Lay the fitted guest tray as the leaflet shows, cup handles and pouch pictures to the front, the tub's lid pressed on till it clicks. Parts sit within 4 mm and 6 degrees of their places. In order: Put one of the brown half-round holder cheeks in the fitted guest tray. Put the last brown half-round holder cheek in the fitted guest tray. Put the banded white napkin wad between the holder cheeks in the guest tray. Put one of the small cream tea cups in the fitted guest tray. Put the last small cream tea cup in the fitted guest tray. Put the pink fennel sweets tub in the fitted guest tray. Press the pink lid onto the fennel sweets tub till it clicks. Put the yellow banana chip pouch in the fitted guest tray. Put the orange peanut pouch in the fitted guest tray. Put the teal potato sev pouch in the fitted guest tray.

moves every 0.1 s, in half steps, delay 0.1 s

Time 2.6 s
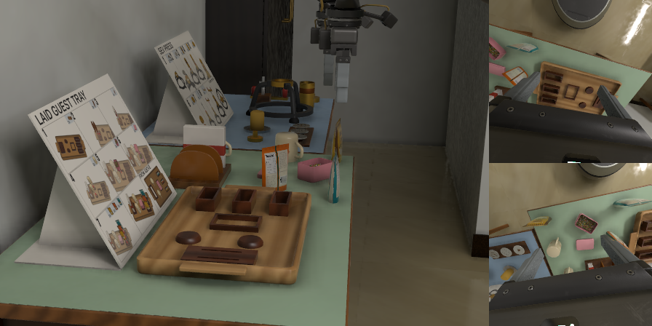C516 R550589720500600500490500400110e598510754 L545579621500600500490500400110e549495562

hold
L503498486500494500500e501492487
L505494465500484500500e504480468
L510490444500474500500e509466449
R501498497 L514488429500466500500e511464437
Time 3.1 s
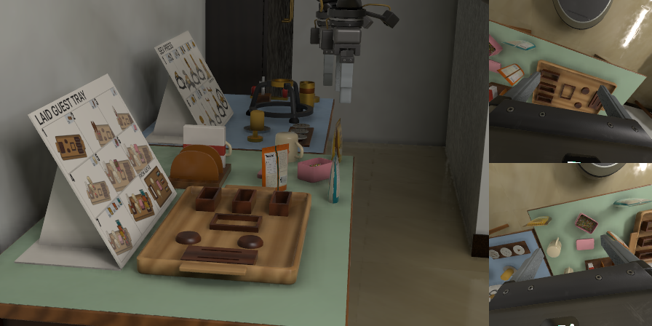C516 R550589720500600500490500400110e598510754 L546579617500600500498500400110e550493559

L516488422500462500500e509474427
L516488422500462500500e505486422
L514490423500462500500e505492422
L514490423499462498500
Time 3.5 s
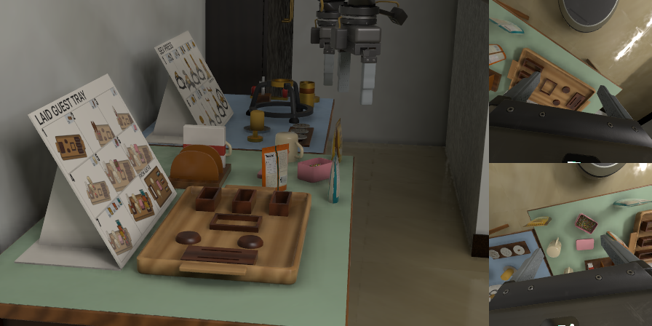C516 R550589720500600500490500400110e598511754 L549576601499600500524500403110e552488545

L516490422499462498500
L515488420500462500500e527478424
L514488423500462500500e535470427
L516486422499462498500
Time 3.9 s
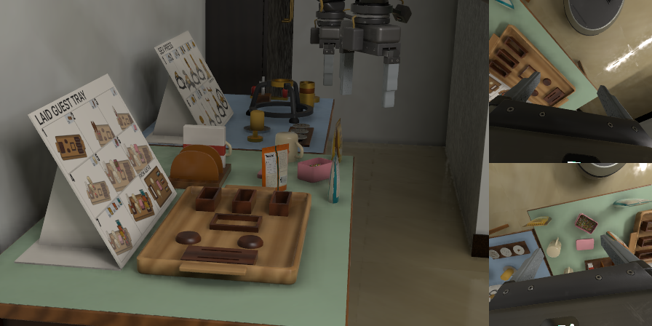C516 R550589720500600500490500400110e598510754 L552574585499600500550501413110e555486528

L517486424499462498500
L515488420499462498500
L515490420500462500500
L515490420498462501500
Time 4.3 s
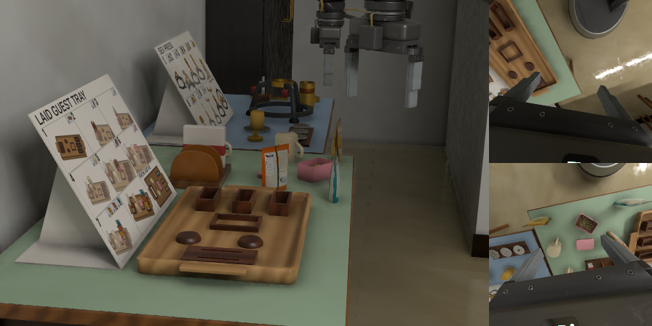C516 R550589720500600500490500400110e598510754 L556572569500600501571500430110e562484512

L516488422498462501500e549490430
L515488425499462498500e560482435
L515488425499462498500e559492433
L516488422500462500500e556508432
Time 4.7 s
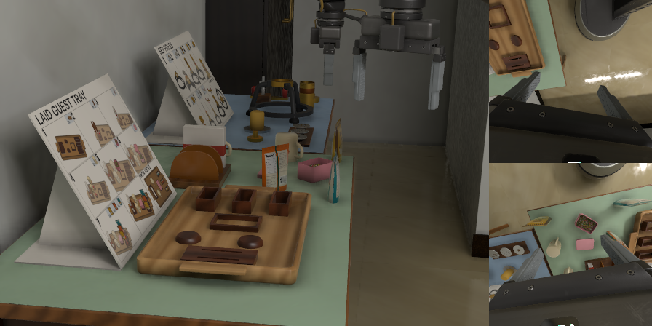C516 R550589720500600500490500400110e598510754 L559569553500600500588500453110e572483497

L512490430498466501500e551508440
L511492442498472501500e548498459
L506494463499482498500e534492477
L503496486
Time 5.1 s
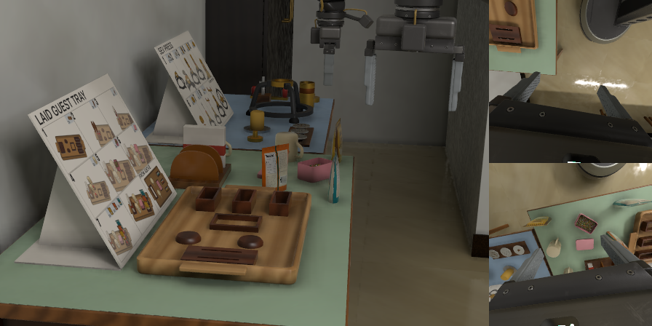C516 R550589720500600500490500400110e598511754 L561567539500600500596500474110e583484485

hold
L501500502498500501500
L500500500
hold
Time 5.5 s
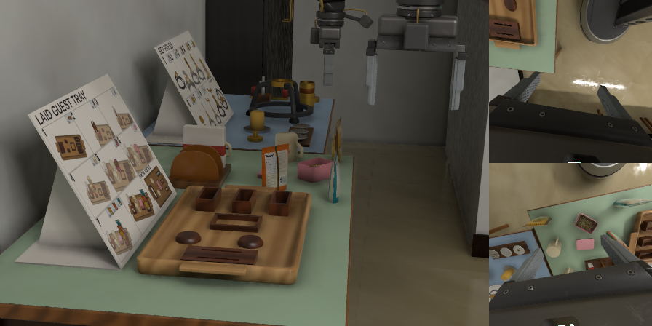C516 R550589720500600500490500400110e598510754 L562567539500600500597500475110e585483483

hold
B500500503
B500500512
B500500525
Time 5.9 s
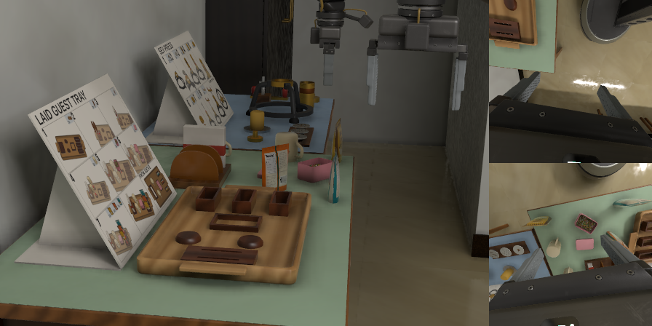C516 R549589719500600500491500400110e598510754 L562567538500600500597500476110e585483483

R498498496 L501500497 B500500538
B500500548
L502502495 B500500558
R499500498 L501500497 B500500567
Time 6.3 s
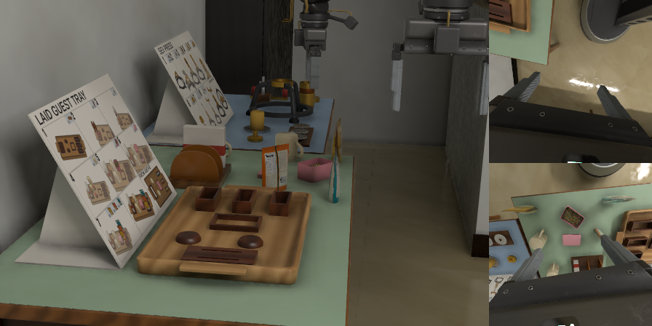C516 R537589706500600500502500400110e584510747 L571567528500600500599500487110e598483477

B500500574
B500500577
L502500499 B500500581
B500500582
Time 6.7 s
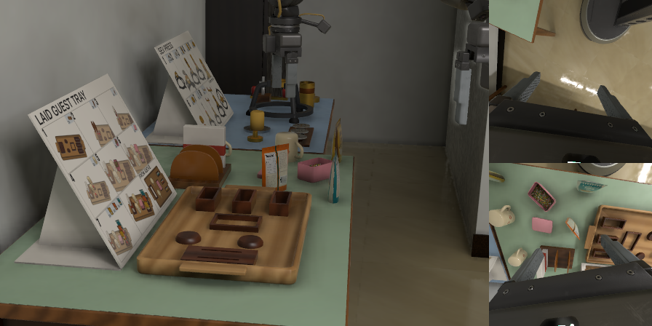C516 R519589677500600500523500403110e557510729 L590567511500600500600500509110e627483467

L502500499 B500500580
B500500577
R500500500 B500500572
B500500564
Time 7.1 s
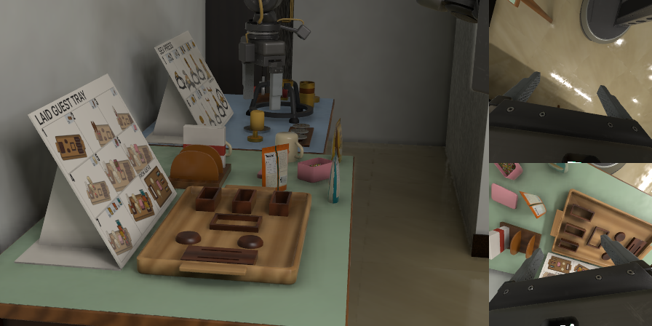C516 R508589644500600500545500411110e533510702 L615567497500600500595500531110e661483463

R501500502 B500500555
B500500544
B500500533
L497498503 B500500522
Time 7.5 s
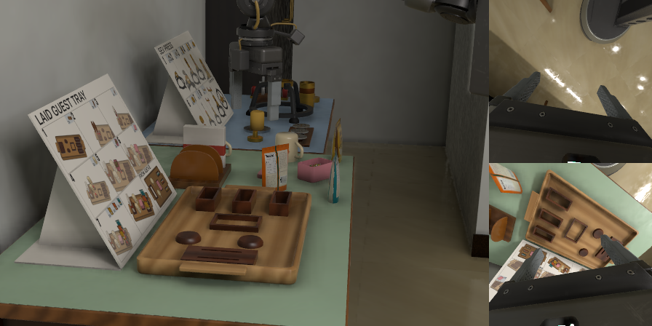C516 R504589620500600500558500418110e519510680 L633567492500600500589500545110e685483465

R499500503 B501500509
R500500504 L496500502 B507500502
B518500499
B531500500
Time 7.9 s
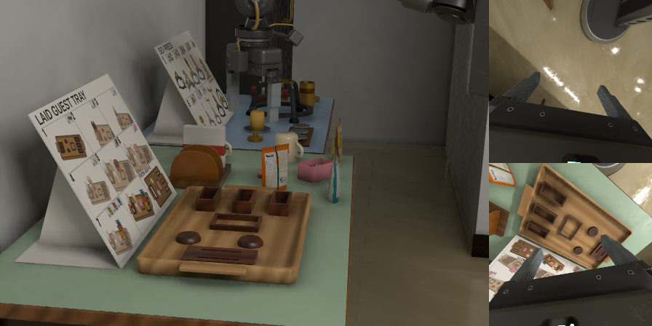C516 R503589616500600500560500420110e516510674 L635567491500600500588500547110e689483466

B543500500
B554500500
B562500500
B565500500
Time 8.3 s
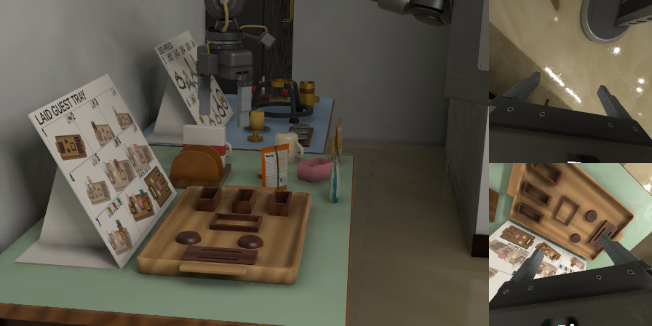C516 R488589604500600500560500420110e503510664 L619567479500600500588500547110e676483456

B567500500
B565500500
B559500500
B552500500
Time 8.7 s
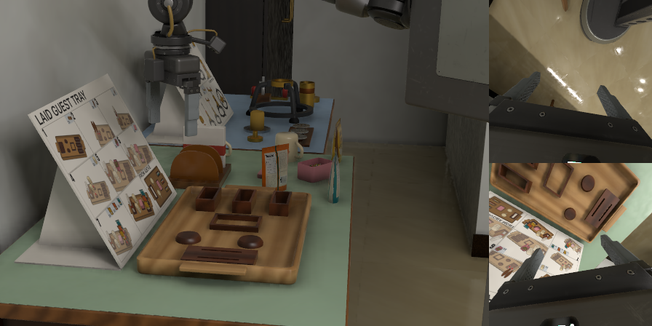C516 R466589588500600500560500420110e481510648 L597567463500600500588500547110e654483440

B541500500
B529500500
B515500500
B505500497
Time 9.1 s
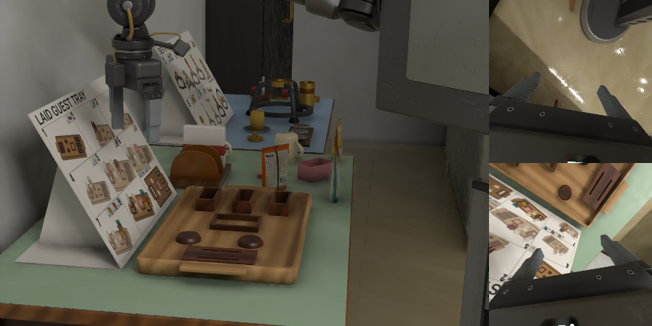C516 R453589578500600500560500420110e467510637 L584568453501600500588499547110e640483429

B500500488
B499500476
R499502503 B499500463
L494500500 B500500452
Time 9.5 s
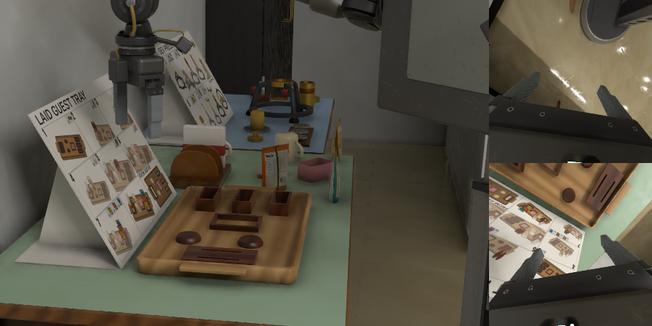C516 R454589585500600500556500417110e468510641 L580567454500600500590500543110e635483428

R497502503 B500500442
R500500504 B500500433
L501498502500502500500 B500500426
B500500423
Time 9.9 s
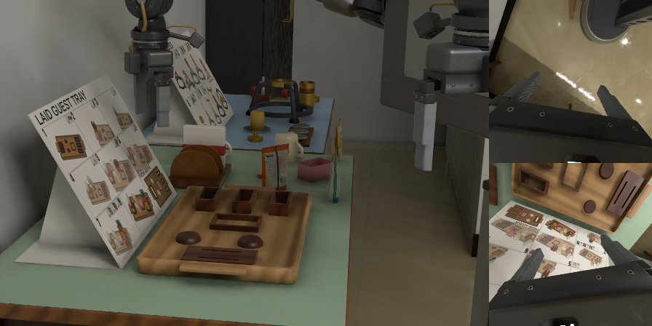C516 R458589612500600500541500409110e481511663 L559567461500600500596500527110e611483425

L499500503 B500500421
B500500418
B500500420
R503498501 B500500423
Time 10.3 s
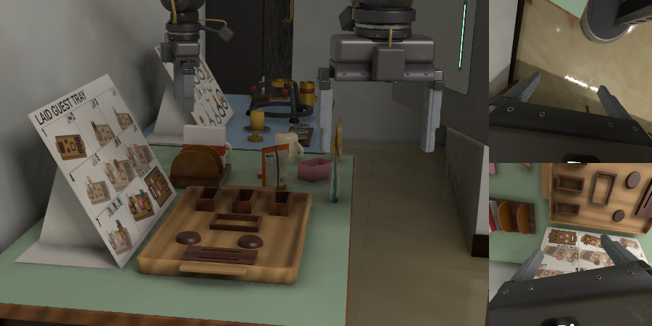C516 R472589646500600500519500402110e505511689 L535567476500600500600500504110e578483429

R503498501 B500500428
B500500436
B500500443
R499500498 L501500497 B500500453
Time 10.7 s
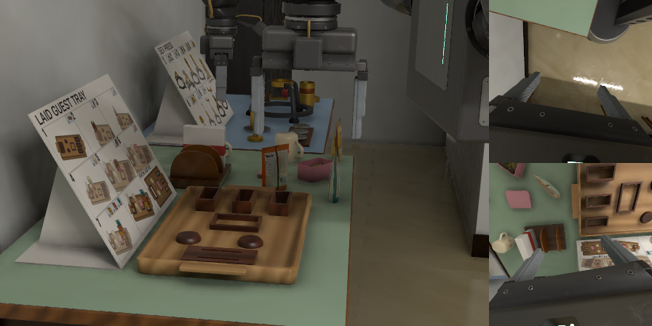C516 R490589672500600500499500400110e532511709 L517567493500600500599500483110e548483438

R498500496 B500500464
L501500497 B500500476
B500500489
R498498496 L500500496500498500500
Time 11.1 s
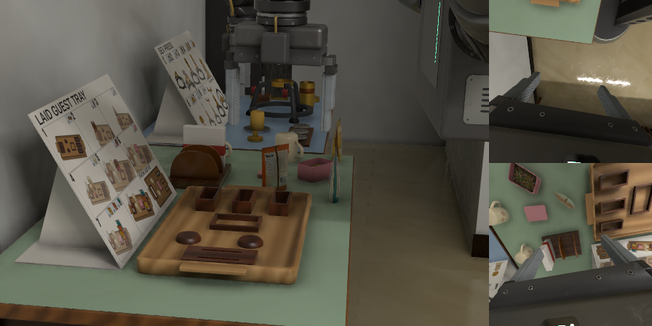C516 R500589682500600500490500401110e548511716 L510567502500600500597500474110e534483446

hold
L501500497
hold
hold
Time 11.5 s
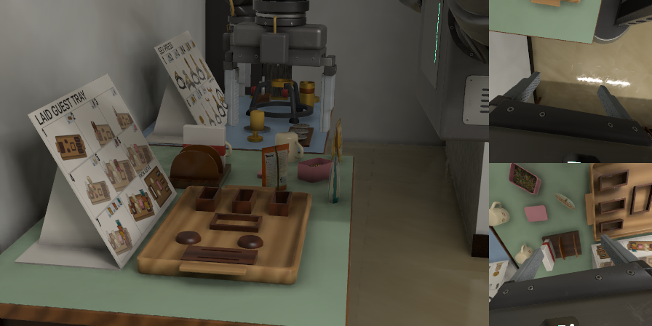C516 R499589682500600500490500401110e548510716 L510567501500600500597500475110e534483446

hold
hold
R497502499500490500460e498492496
R494506500500478500460e497482493
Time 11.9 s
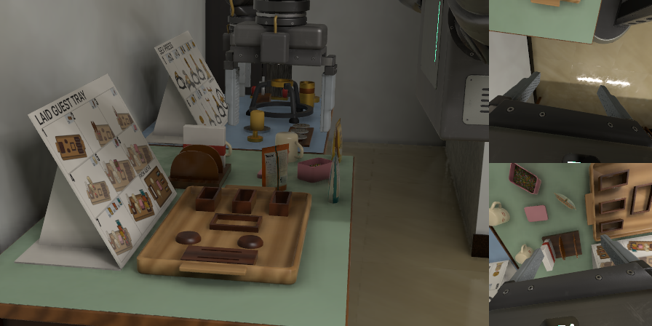C516 R499589682500600500490500400110e548510716 L511567501500600500597500475110e534483446

R490508502500468500460e495474489
R488510503500464500460e494468485
R487510501500462500460e492472486
R489510500500460500462e491484489
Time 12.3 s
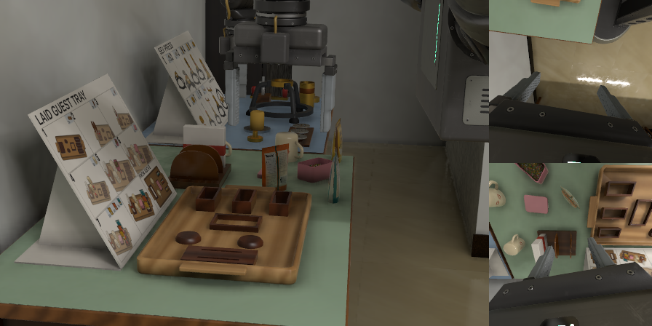C516 R497591682500600500513500401057e547506714 L511567501500600500597500475110e534483446

R490510502500462500500
R488510503500462500500
R488510503500462500500
R489512500500460500500
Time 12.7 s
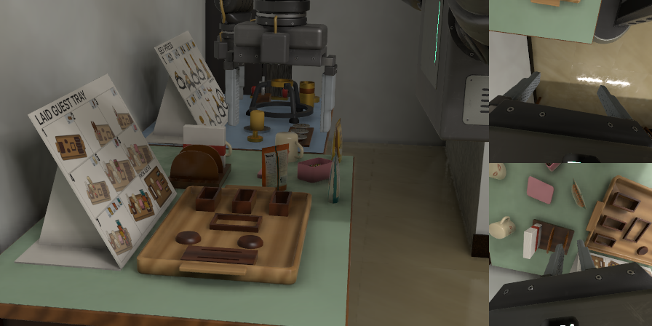C516 R495593682500600500540500409026e545504712 L511567501500600500597500475110e534483446

R489510500500462500500
R489510500500462500500
R488510503501462502500
R488510503501462502500
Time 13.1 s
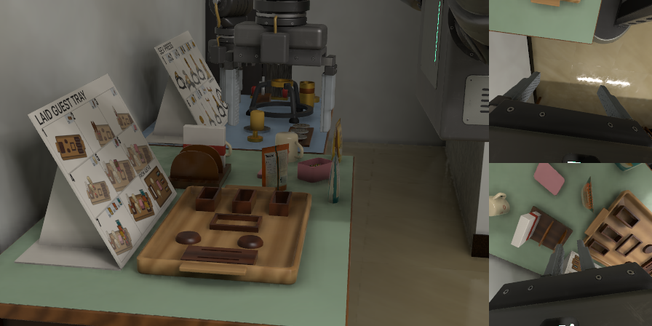C516 R492595683501600500564499423026e543505710 L511567501500600500597500475110e534483446

R490510502500462500500
R489512500500460500500
R487512501500460500500
R487510501500462500500
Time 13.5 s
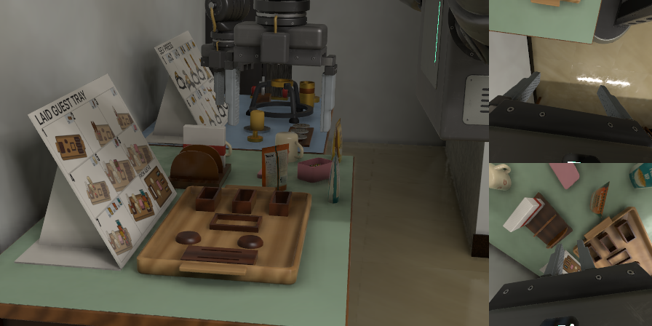C516 R490598683500600500583500444026e541506709 L511567501500600500597500475110e534483446

R487510501500462500500
R490510502500462500500
R490510502500462500500
R488510503500462500500e493514499
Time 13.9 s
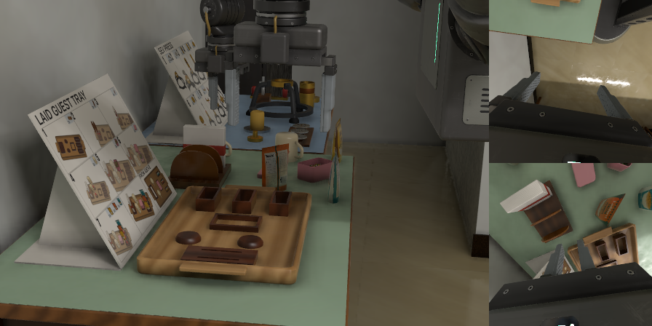C516 R488600683501600500595499469026e538506708 L511567501500600500597500475110e534483446

R487510501500460500500e490516497
R487510501500460500500
R487510501500462500500
R489512500500462500500
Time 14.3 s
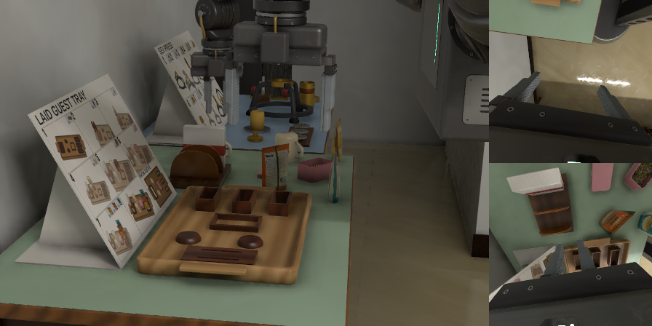C516 R485602684501600500600499497026e536509707 L511567501500600500597500475110e534483446

R490510502501462502500e493514499
R490510502501462502500e493516499
R490512502500462500500
R488510503500462500500
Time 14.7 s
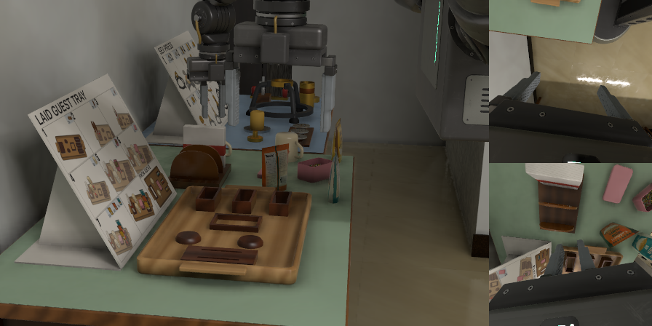C516 R483604684500600500597500525026e535511706 L511567501500600500597500475110e534483446

R487510501500462500500
R487510501500462500500
R489510500500462500500
R490510502500462500500e491510495
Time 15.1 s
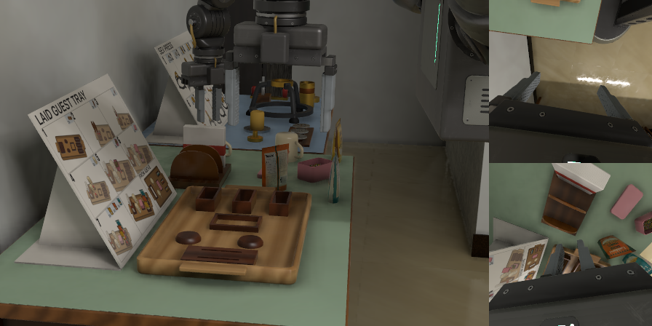C516 R480607684501600500586499551026e532512704 L511567501500600500597500475110e534483446

R488510503500462500500e494522500
R488512503500462500500e493520499
R488512503500462500500
R489510500500460500500
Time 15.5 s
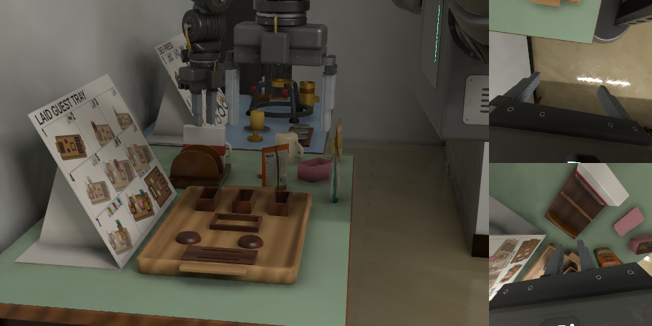C516 R478609685501600500569499572026e531515703 L511567501500600500597500475110e534483446

R489510500498460501500
R489510500498462501500
R488510503500462500500e491516495
R487510501501462502500
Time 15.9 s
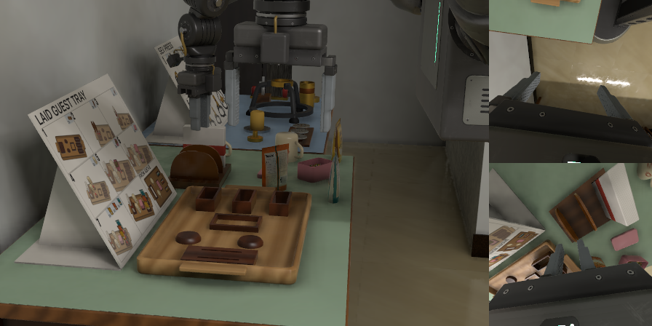C516 R475611685501600500543500590026e528516701 L511567501500600500597500475110e534483446

R488512503500462500500
R489512500500464500500
R492520501500472500500
R496528500500480500500e496526502
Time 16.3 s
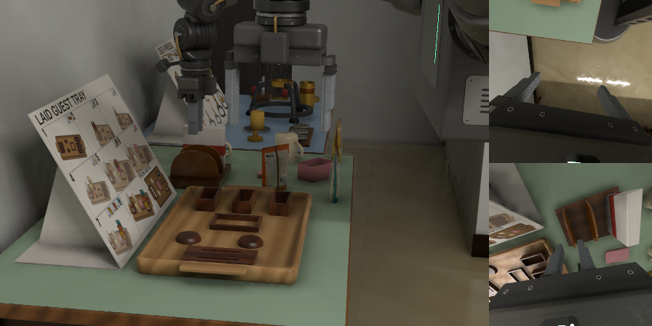C516 R473614685500600500521500598026e527518700 L511567501500600500597500475110e534483446

R498522501e496528502
R499512503500496500500
hold
hold
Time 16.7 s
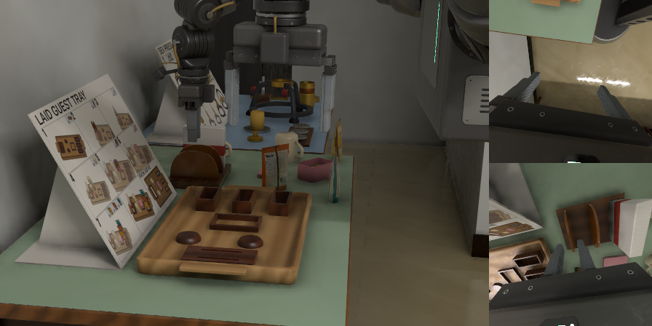C516 R472618685501600500514500599026e526522699 L510567501500600500597500475110e534483446

hold
hold
R502520499
R502540499501498502500
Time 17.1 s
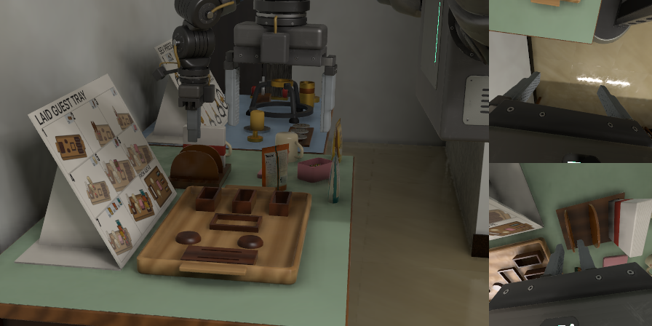C516 R472618685500600500514500599026e526522699 L511567501500600500597500475110e534483446

R502550499
R500550500
R500546500
R500538500500500500474
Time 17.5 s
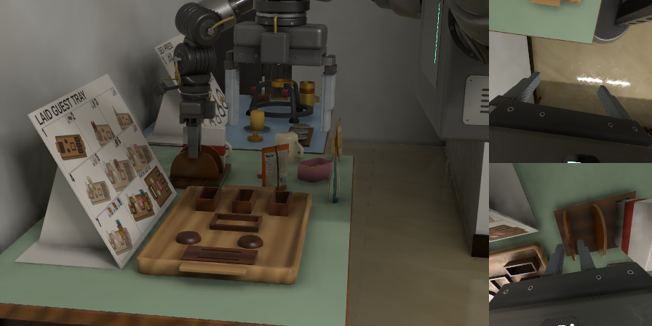C516 R473628685500600500513500599026e525528699 L511567501500600500597500475110e534483446

R500522500
R500510500
hold
hold
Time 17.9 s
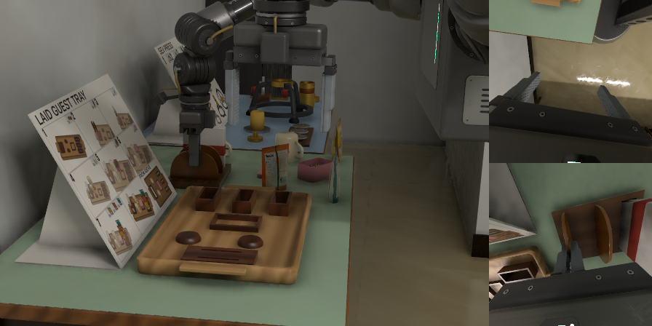C516 R473632685500600500513500599004e524531698 L511567501500600500597500475110e534483446

hold
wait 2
R502484499
R501464497
R502438484
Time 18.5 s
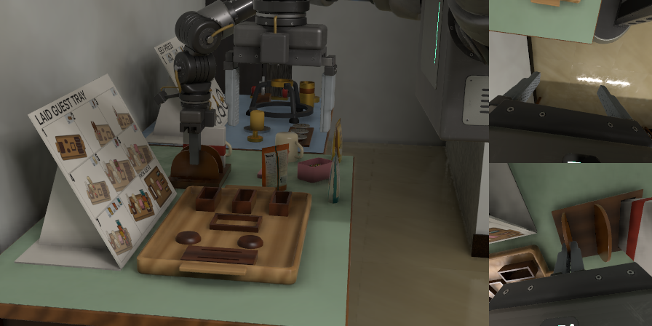C516 R473630685500600500513500599004e524531698 L510567501500600500597500475110e534483446

R505428464
R509442432
R513468404500500500500e485476478
R515486390e476486469
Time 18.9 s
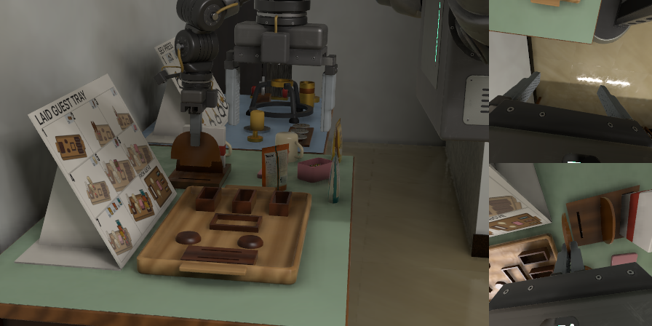C516 R474618675499600500513500599004e525523699 L511567501500600500597500475110e534483446

R514492386e471490460
R516496385500500500500
R515494388
R516494385499500503500
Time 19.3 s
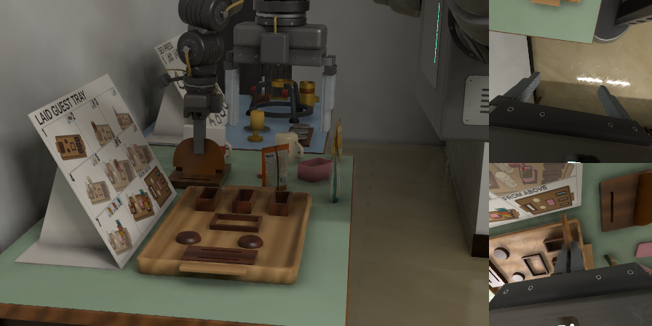C516 R477617652499600501513499599004e519521690 L511567501500600500597500475110e534483446

R515494388
R517494387
R515494388
R516494385e466494412
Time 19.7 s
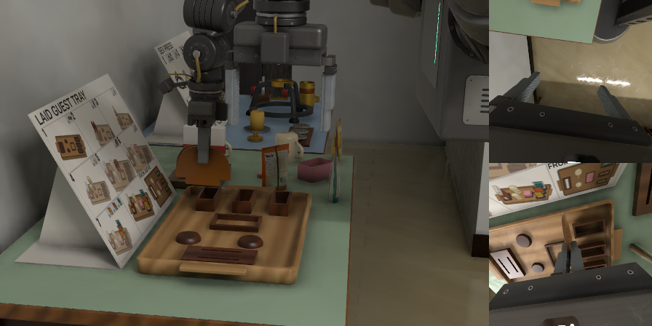C516 R481615628498600500514500599004e512522678 L511567501500600500597500475110e534483446

R515494388501500502500
R515494388
R516494385e480484402
R515494388498502501500e485480396
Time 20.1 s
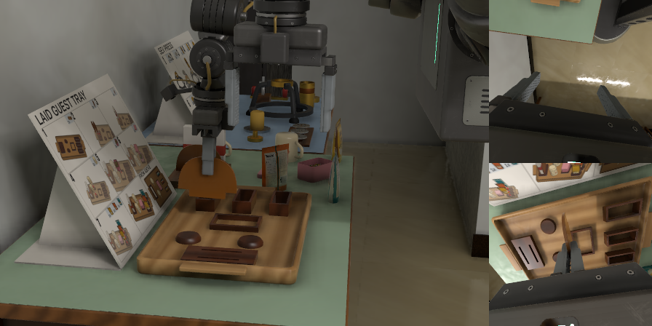C516 R484614605497600501514499599004e506521659 L511567501500600500597500475110e534483446

R514494386499500503500
R515496388
R517496387
R516510392
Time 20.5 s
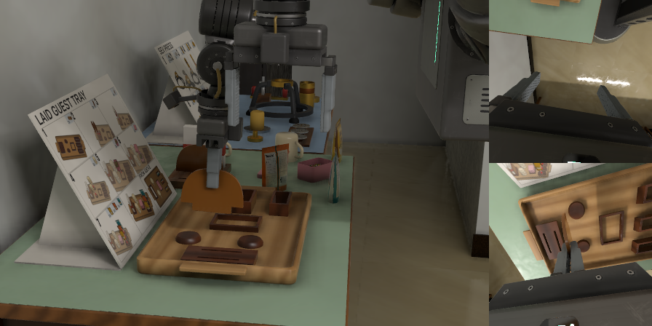C516 R487613581496600501514500599004e504519638 L511567501500600500597500475110e534483446

R514528403501500502500
R510546433
R502550469
R501538491
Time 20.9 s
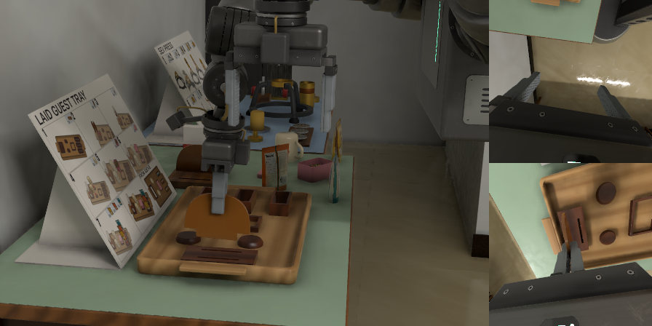C516 R490620564496600502514499599004e505524618 L511567500500600500597500475110e534483446

R500518500
hold
hold
hold
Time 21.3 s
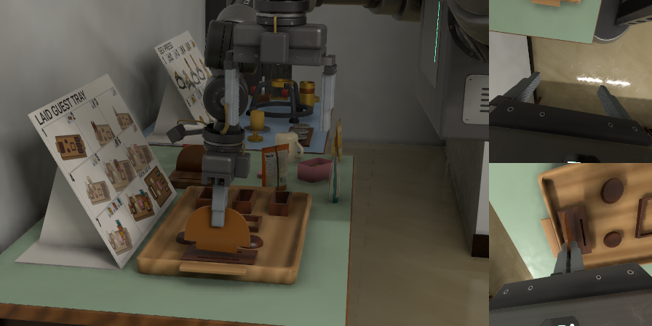C516 R490623564495600501514500599004e505528617 L511567501500600500597500475110e534483446

hold
hold
hold
hold
